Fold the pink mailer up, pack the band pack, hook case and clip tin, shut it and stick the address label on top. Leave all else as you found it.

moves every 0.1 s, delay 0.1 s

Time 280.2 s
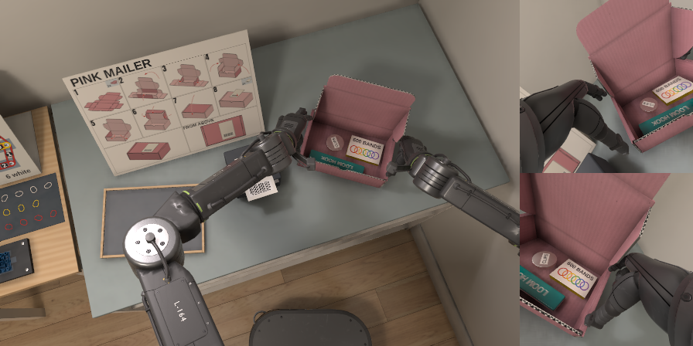C572 R589748345476597505525501597059t513491602i513589604m505537562r491533556l482533550e649692269 L531735352525597508475514404080t513511603i520411604m505410605r491466556l482467550e462679276

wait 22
Rt496503501
hold
hold
hold
hold
hold
hold
hold
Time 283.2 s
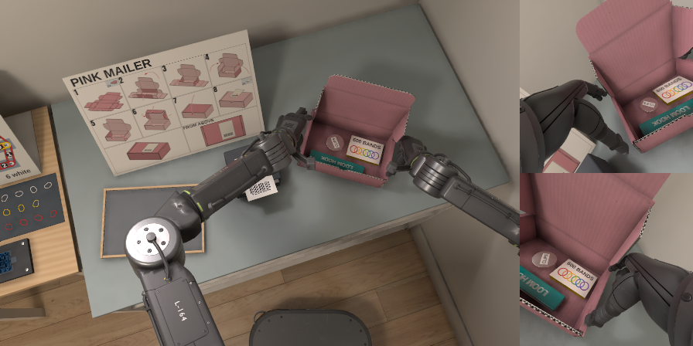C572 R589748345476597505525501597059t513491603i513590603m505537562r491533556l482533550e649692269 L531736352525597508475514404080t513511603i520411604m505410605r491466556l482467550e462679276

hold
hold
hold
Rt497503500
hold
hold
hold
hold
hold
hold
hold
Ri500486503
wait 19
Ri499486503
hold
hold
hold
hold
hold
hold
hold
hold
hold
hold
hold
hold
hold
hold
hold
Ri500486503
hold
hold
hold
L498493494t500495501i500509501m500505500
L495484485t500490501i500514501m500511500
L492470475t500489501i500515501m500512500e475484488
L494460471501500501500t500487500i500512500m500512500e474480487
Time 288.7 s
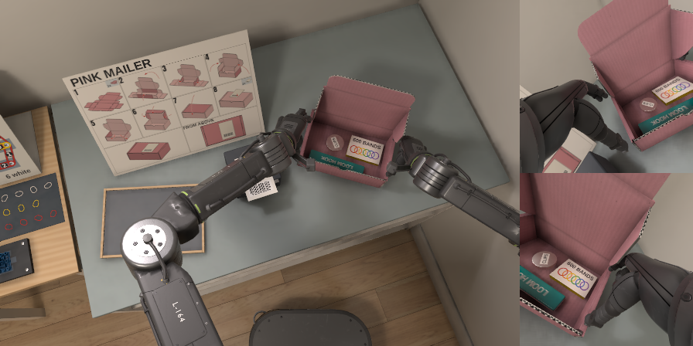C572 R589748345476597505525501597059t513491603i513590603m505537562r491533556l482533550e649692269 L530732349525596508475515404071t513504604i520422605m505418605r491466556l482467550e458677274

R500514498497500500500 L508454480503500503500t500488500i500512500m500512500e489479497
L525453493505500505500t500488500i500512500m500512500e507479509
L540455508506500507500t500487500i500511500m500512500
L547457516507499508500t500489500i500505500m500511500
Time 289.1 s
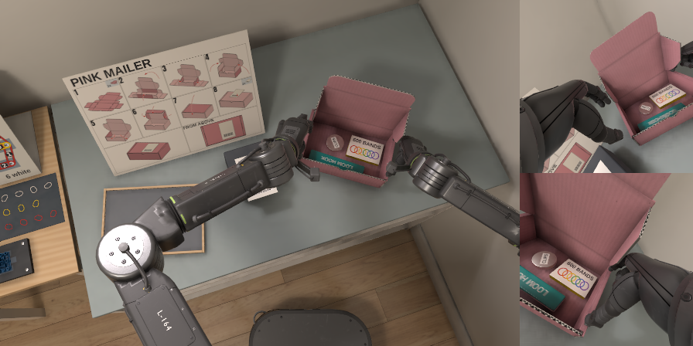C572 R589748345476597505526501597059t513491603i513590603m505537562r491533556l482533550e648692269 L533717343521597513475518405043t513490605i520436605m505432605r491466556l482467550e458670275

R500514498498499500500 L549459520507499508500t500497500i500503500m500505500
L549461522507499508500t500497500m500504500
Rt497503500 L548465527507499507500i500502500
R500514497498500500500 L545470533506499506500t500490498i499506499m500505498r500500498l501500499e556481519
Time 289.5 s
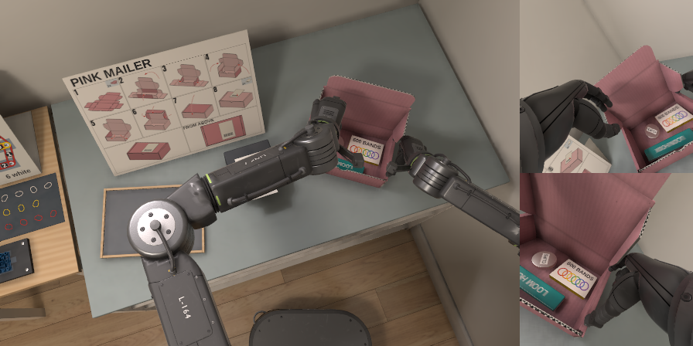C572 R589748345476597505525501597059t513491602i513589603m505537562r491533556l482533550e649692269 L549703351512597520474523406030t513483605i520441605m505440605r491466556l482467550e474663284

L539484542t500499500i500501500m500501500r501500500l501500500e556488514
L532498546503500502500t500499500i500499500
L520513537t500503501m500498501r500500501
L510521522
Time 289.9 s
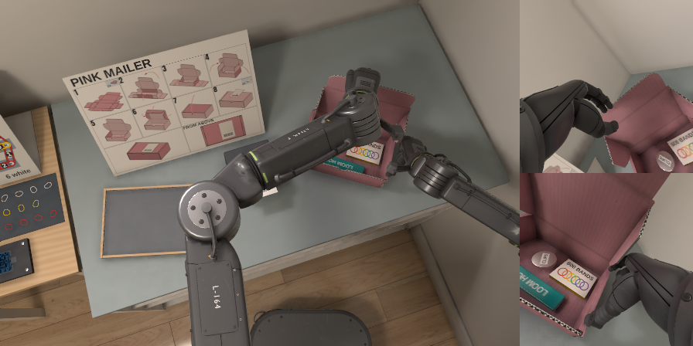C572 R589748345476597506525501597060t514491602i513589603m505537562r491533556l482533550e649692269 L562698365507597524473525407024t513479604i520442605m505442605r492466555l483467550e493661289

Re498501501 L503522510
L500519505
L500512503
hold
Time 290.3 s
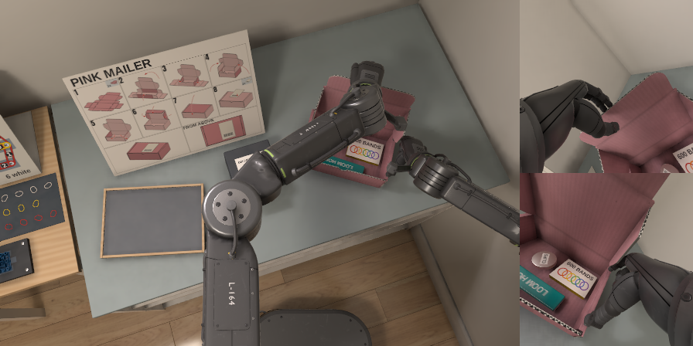C572 R589748345476597506525501597060t514491602i513589603m505537562r491533556l482533550e649691269 L563704369507597525473526407026t513480605i520441605m505441605r492466556l483467550e495665289

hold
Ri499486503
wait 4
L499500500
hold
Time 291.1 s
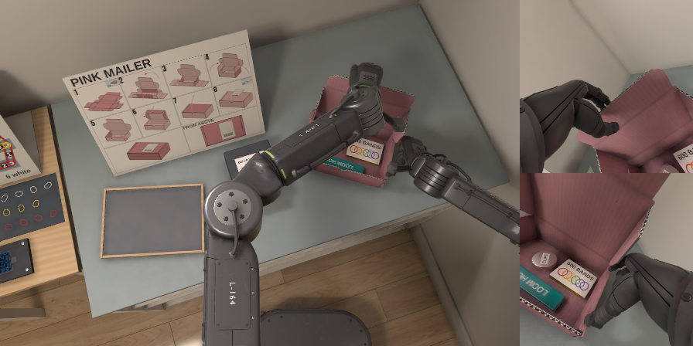C572 R589748345476597506525501597060t514491602i513589603m505537562r491533556l482533550e649691269 L563705369507596525473526407026t513480605i520441605m505441605r492466556l483467550e495665289

hold
hold
L500501501
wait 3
Rt496503500
hold
hold
